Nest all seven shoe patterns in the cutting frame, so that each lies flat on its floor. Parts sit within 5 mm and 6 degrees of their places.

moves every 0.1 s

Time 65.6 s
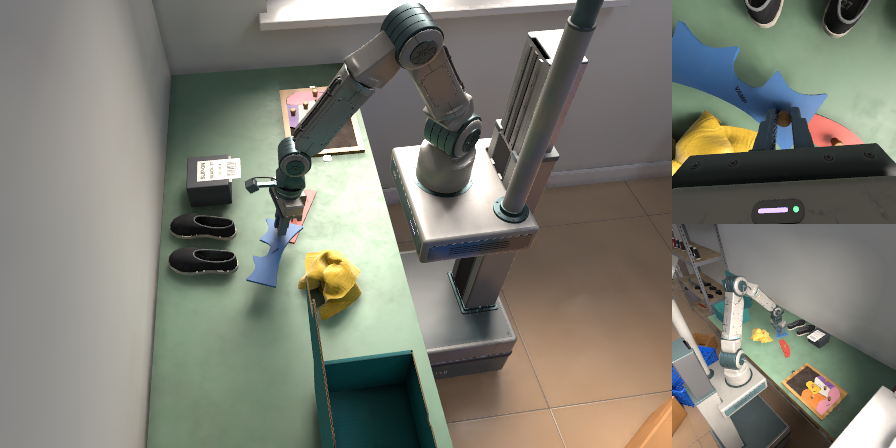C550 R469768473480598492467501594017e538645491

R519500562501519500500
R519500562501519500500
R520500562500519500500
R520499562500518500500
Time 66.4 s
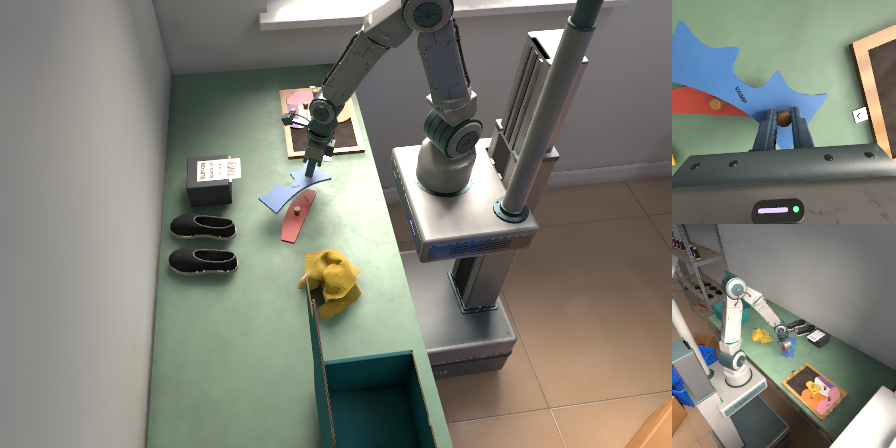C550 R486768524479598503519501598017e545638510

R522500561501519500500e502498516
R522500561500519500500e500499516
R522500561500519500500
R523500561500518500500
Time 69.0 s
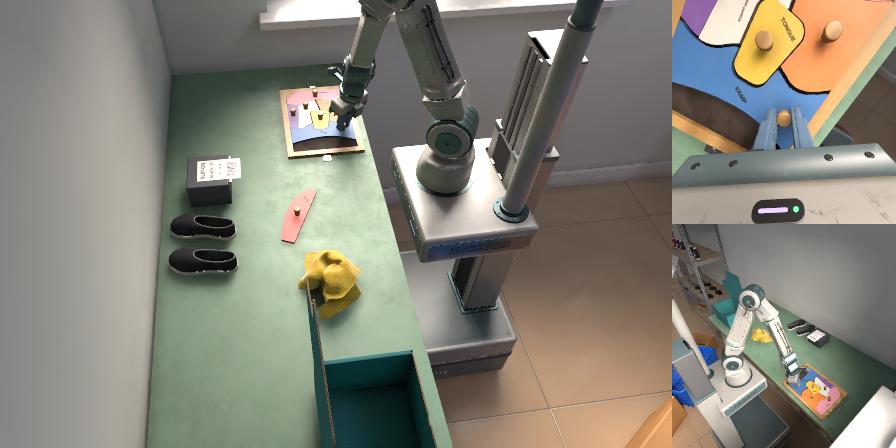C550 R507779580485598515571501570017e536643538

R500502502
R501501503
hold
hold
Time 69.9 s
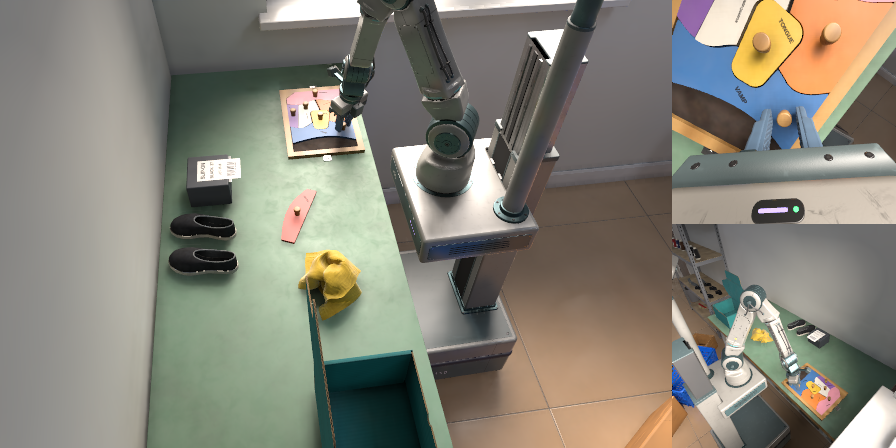C550 R507779581485598514571500571029e536643539

R500494498
R498482493
R492477479499499499500
R485482458498499498500
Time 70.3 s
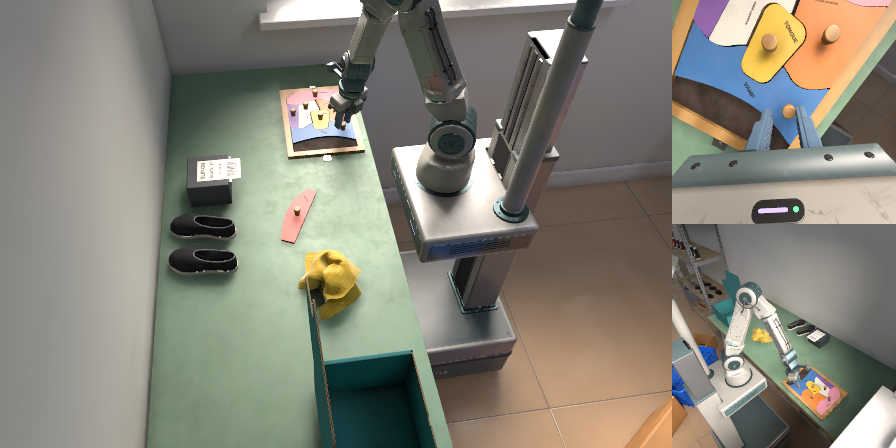C550 R506773578485598514571501571029e538641531

R479492444498499497511
R477497437498499497500
R477499436497498496500
R477499436496498496500
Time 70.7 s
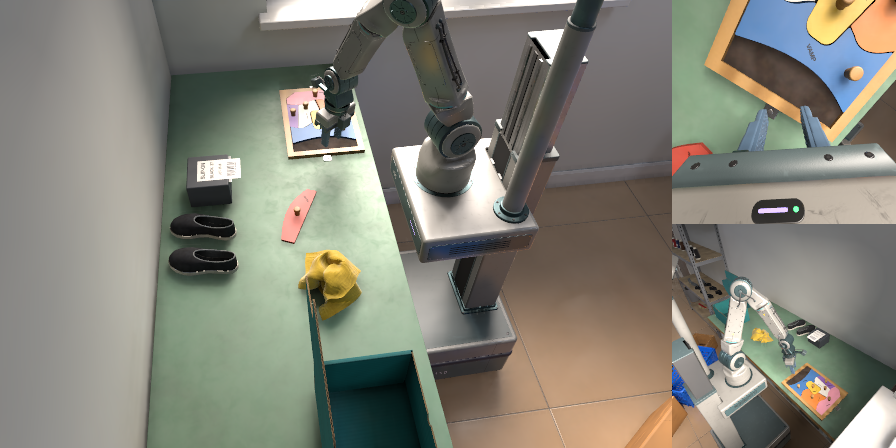C550 R497771554489599510569500572040e539640514

R477499437496498497500e499505462
R477499437497499497500e500506463
R477499436497499497500e500508466
R477499436497498497500e499509469
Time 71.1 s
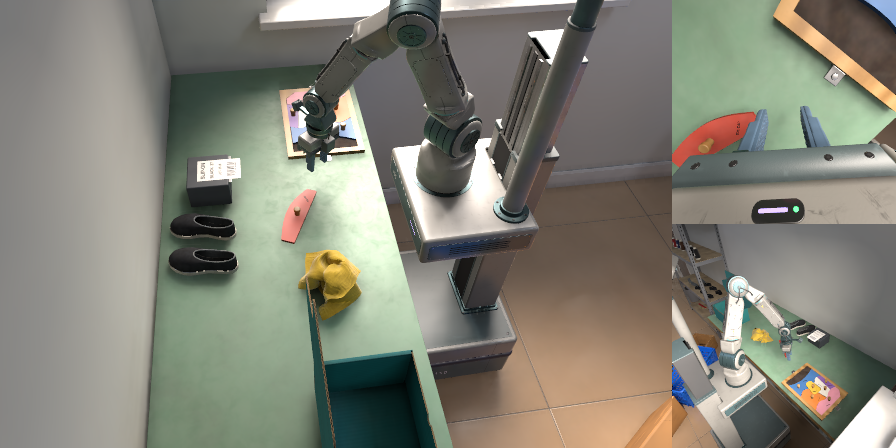C550 R488771528494600506568500573040e538643499

R477499437496498497500e498510470
R477500438496498497500
R480500445497499497500
R484500457498499498500
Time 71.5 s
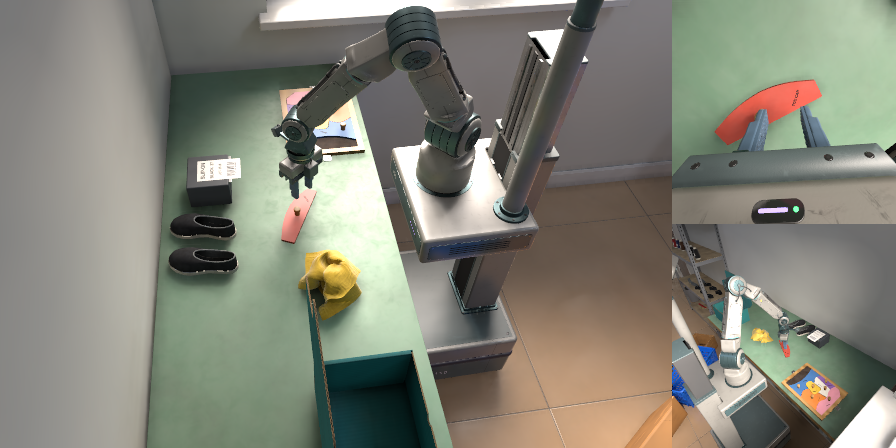C550 R479771503499600501566500575040e537647487

R490500472498499499500
R496500488
hold
hold
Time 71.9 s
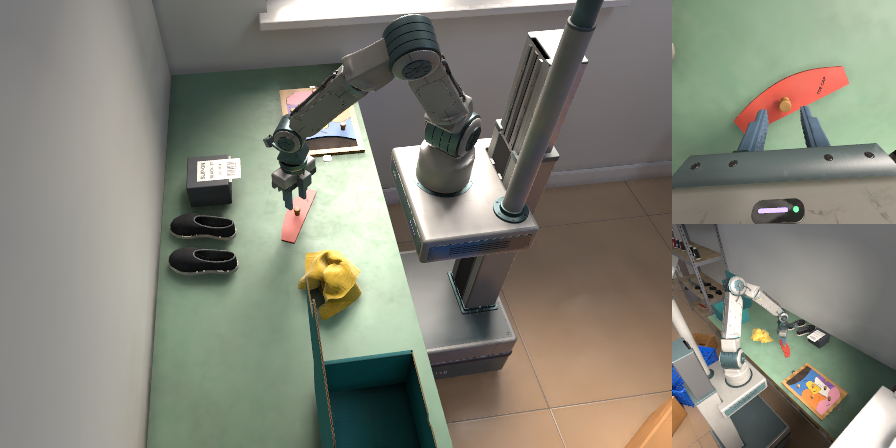C550 R477771495500600500566500576040e537649484

hold
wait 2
R500500501
hold
hold
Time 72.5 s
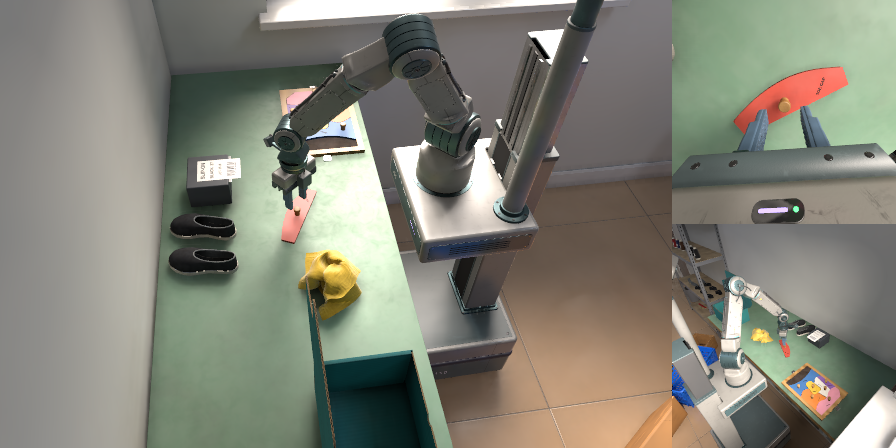C550 R477771496500600500566501576040e537649484

hold
R501508500
R502516500
R501522500499500500500
R500522500
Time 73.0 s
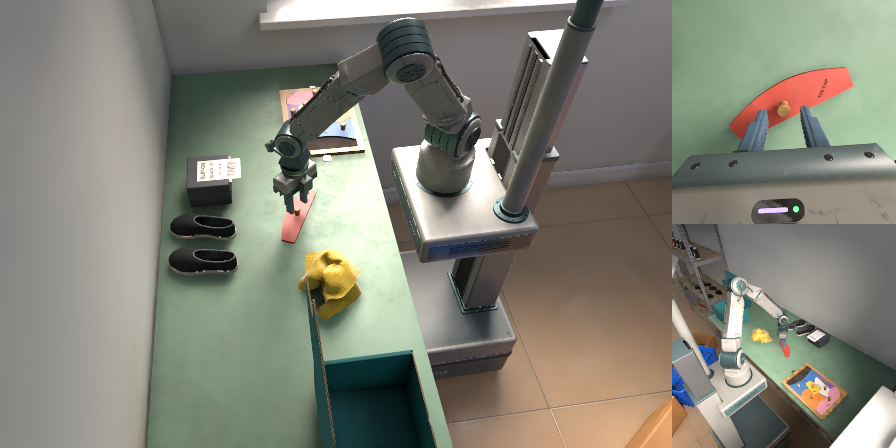C550 R477776496500600499566501576040e533651483

R500517500
R500510500
R500504500
hold
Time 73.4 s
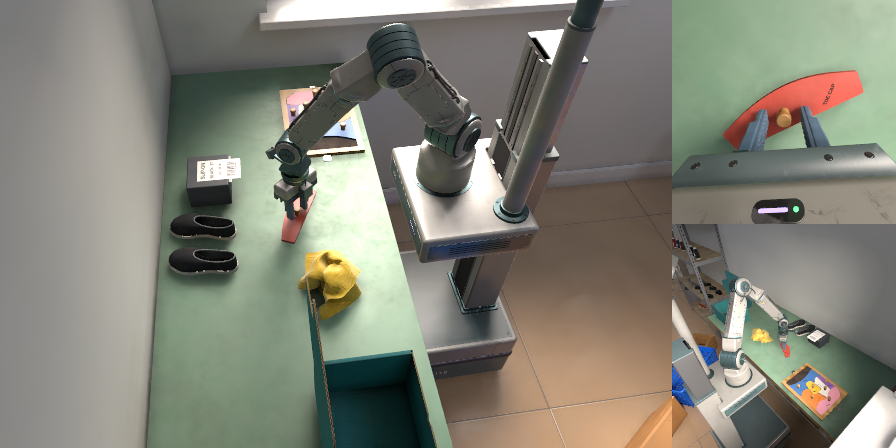C550 R477781496499600499566501575040e530653483

hold
R500500500500500500460
hold
hold
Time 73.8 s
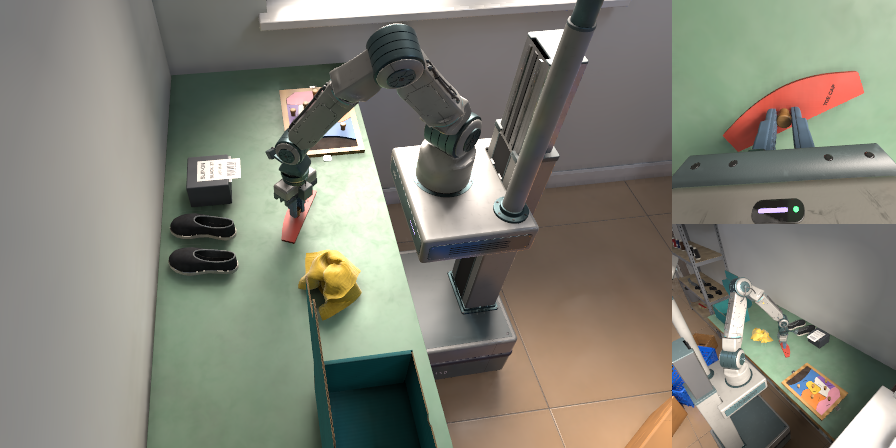C550 R477781496499600499566501575017e529653483

hold
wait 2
R501485502500502500500
R502472508500505500500
R507467527500513500500
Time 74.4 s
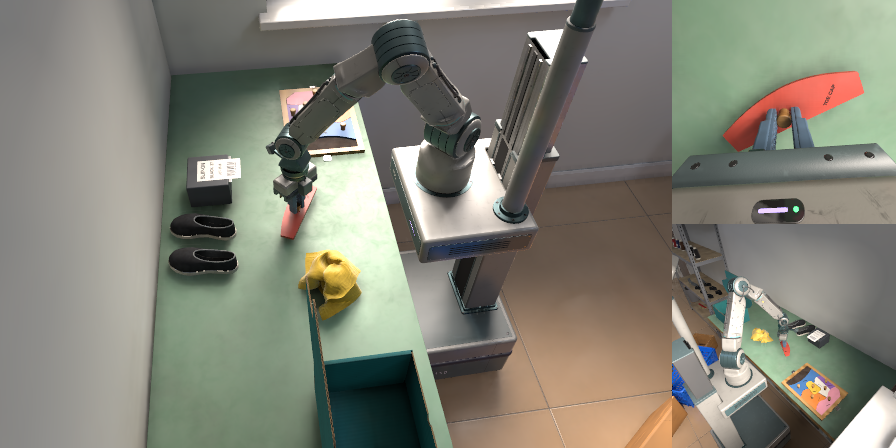C550 R477776497499600499568501573017e533650484

R511474547501521500500
R514485560501528500500e506490518
R516494564500530500500e497495517
R516499564500530500500
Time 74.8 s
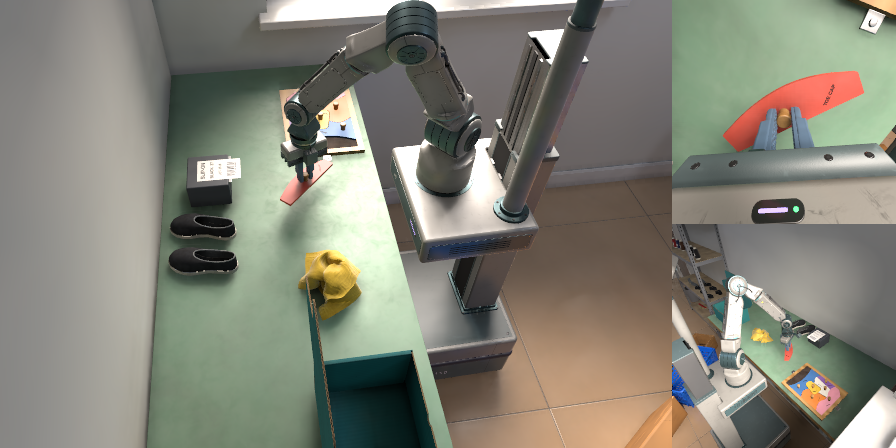C550 R483769519499600499589502545017e536646492

R515499565500530499500
R516500565501531499500
R515501564501531500500
R515504563501530500500
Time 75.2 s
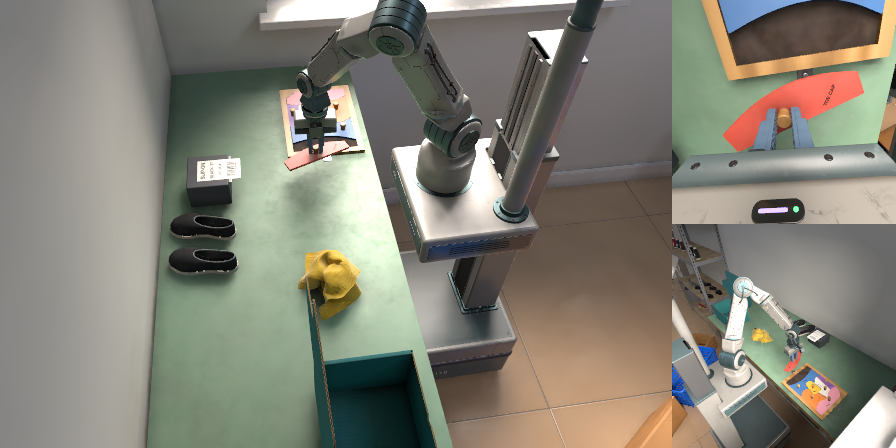C550 R489769545499600499600501504017e530646500

R514507559500528500500
R511515544500521500500
R507519527500512500500e474515514
R503514511501505500500e483511506
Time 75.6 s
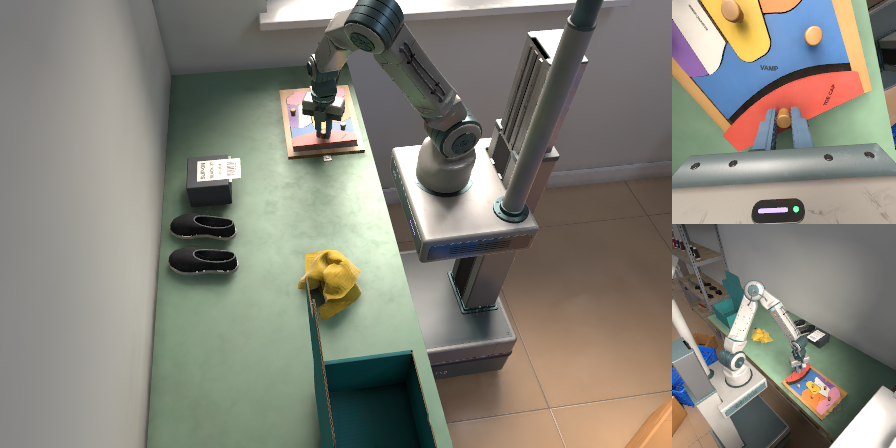C550 R494774564499600499596501473017e519652509

Re494504501
R500500499500500500500
hold
hold
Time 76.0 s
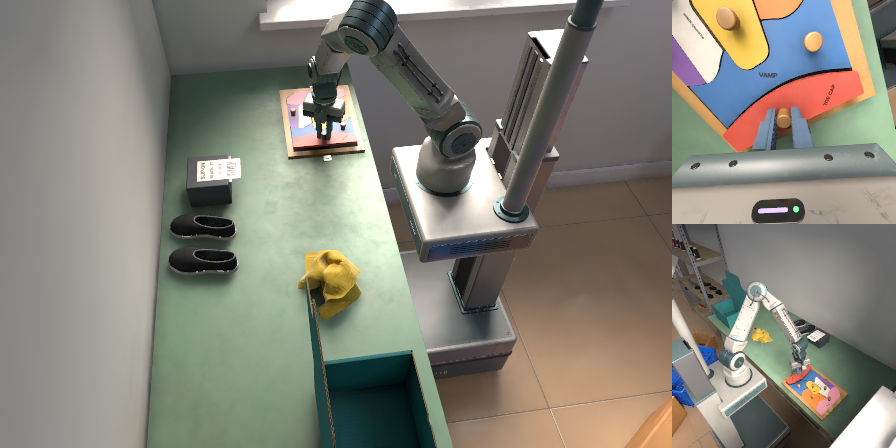C550 R494776565499600500596501472017e517653509

hold
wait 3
R500499499
hold
hold
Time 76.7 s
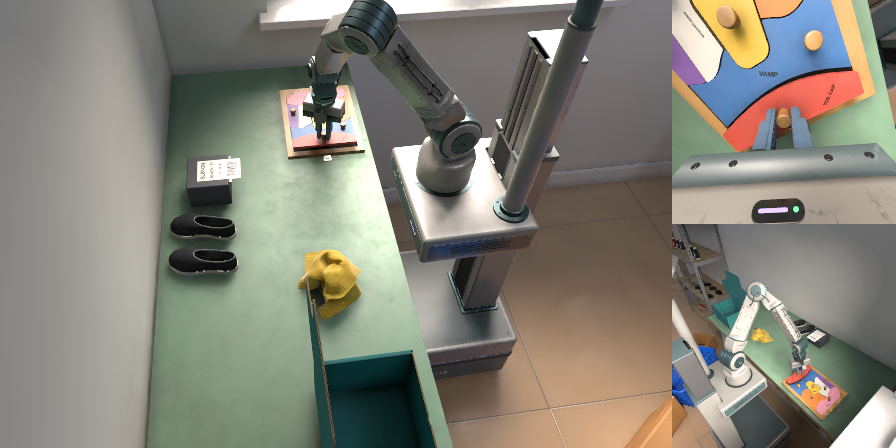C550 R494775564499600500596501472017e517653509

hold
R500504501
R501508501
R501509501
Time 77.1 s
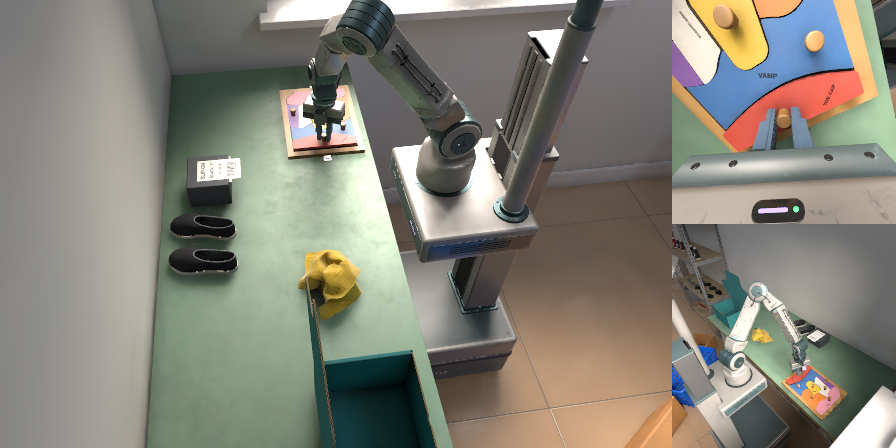C550 R494777565499600500596501472017e516653510

R501508500
R500506500
R500504500
R501502500
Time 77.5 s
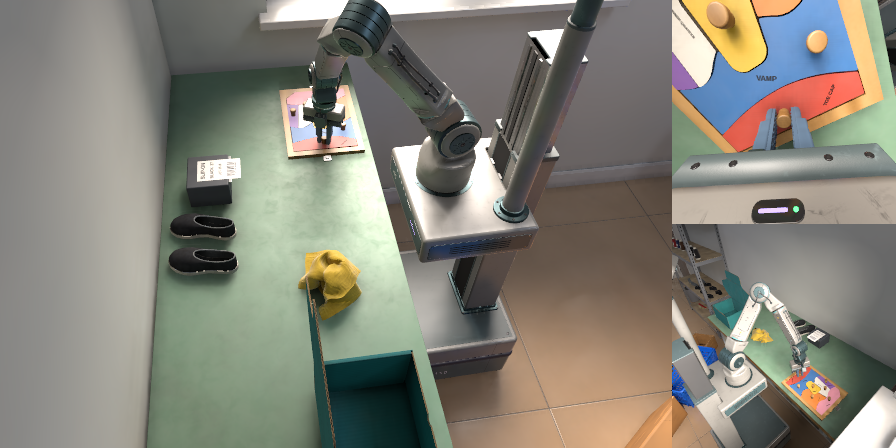C550 R494780565499600500596501472017e514655511

R502501500
hold
hold
R501501500500500500512
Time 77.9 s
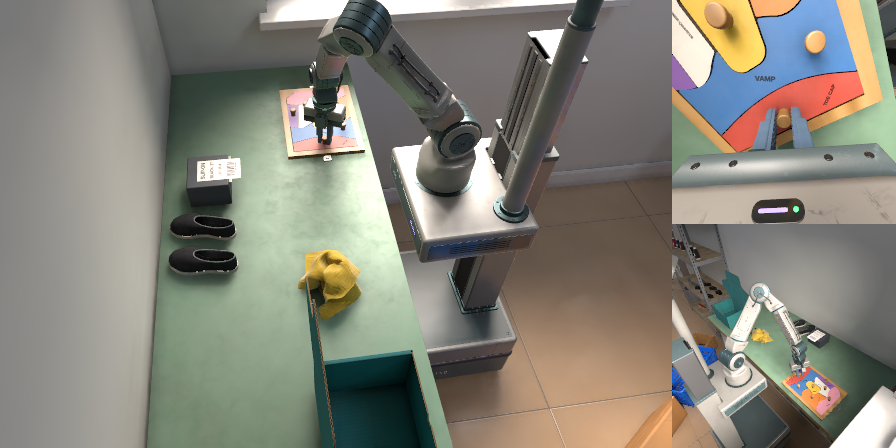C550 R494780565499600500596501472019e515654511

hold
hold
hold
R499498500
R500487500
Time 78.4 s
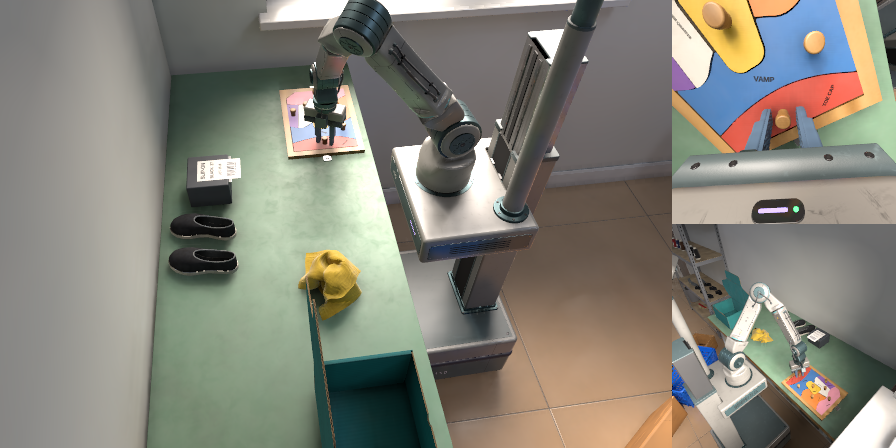C550 R494780565499600500596501472029e515654511

R501474499
R504460498
R507452496500500500540
R513449493500500499540
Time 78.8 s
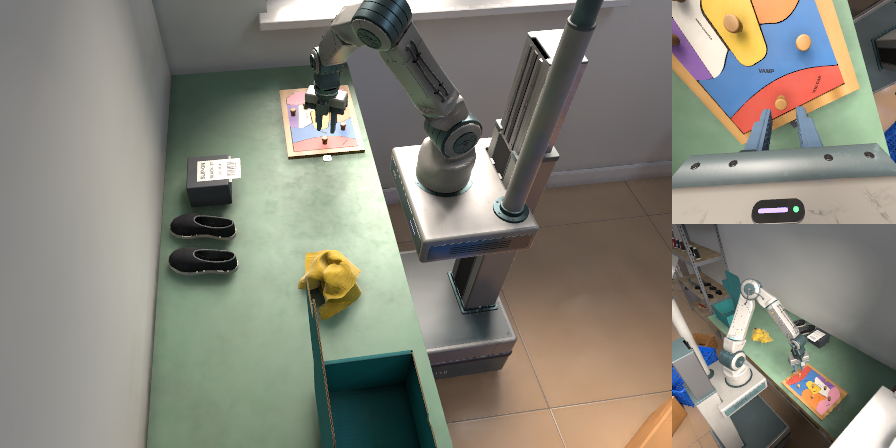C550 R496765564499600500596501472042e526647507

R519453490501501499540e552478485
R521466489501501499540
R519479489500500499534
R512490493
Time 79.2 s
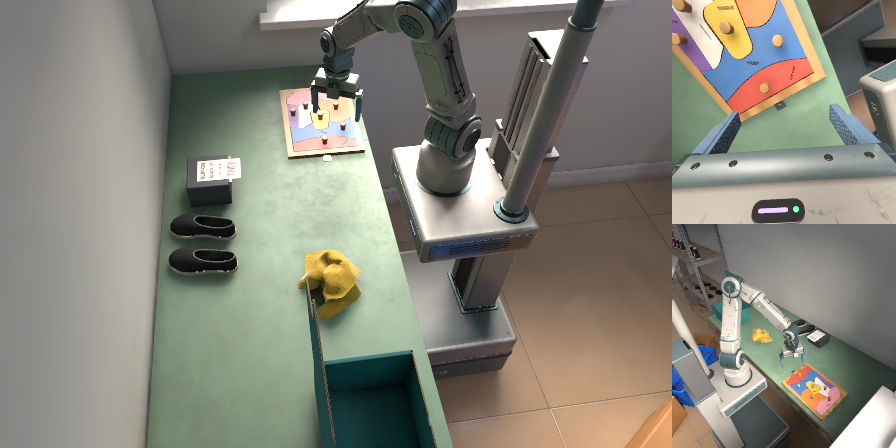C550 R503751560499600500596501472110e545639503

hold
hold
hold
hold
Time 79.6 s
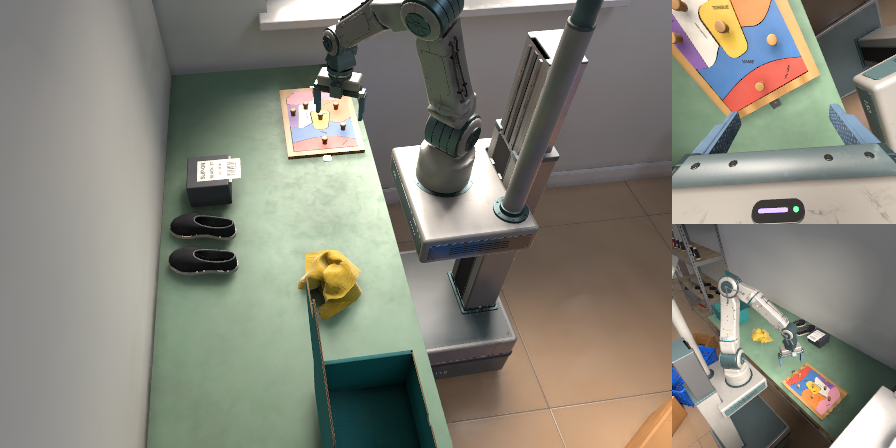C550 R504750559500600500596500472110e547639502

hold
hold
hold
hold
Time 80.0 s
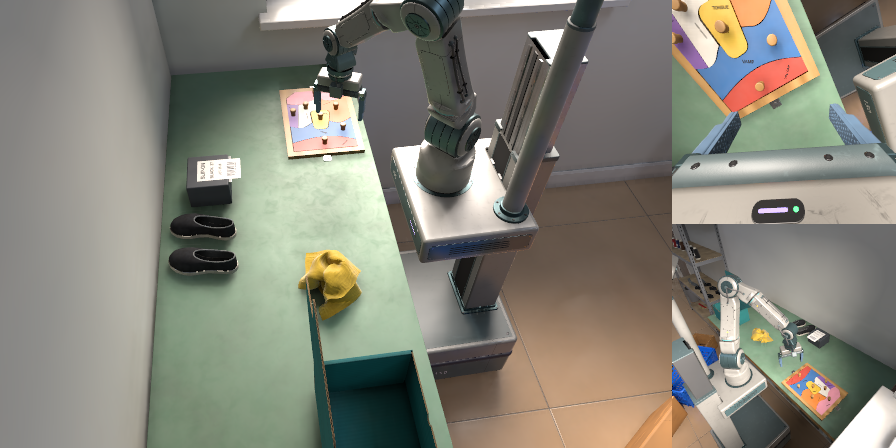C550 R504750559500600500596500472110e547639502

hold
hold
hold
hold
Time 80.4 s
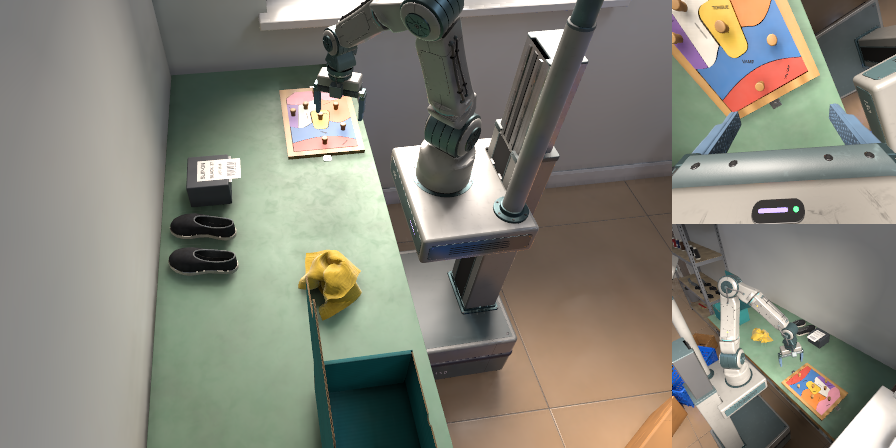C550 R504750559500600500596500472110e547639502

done
